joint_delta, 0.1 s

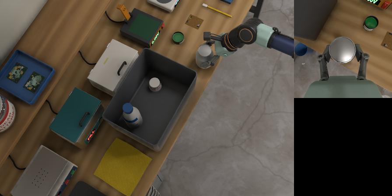R joints 5 -8 89 28 -50 133, 408 51 56, 55 32 -77, 50 -87 0, 65. Torso joints 455. Camera 149 627 1392, 26 -23 -94, -86 -50 -11

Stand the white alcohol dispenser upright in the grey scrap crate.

R497489575477445539490
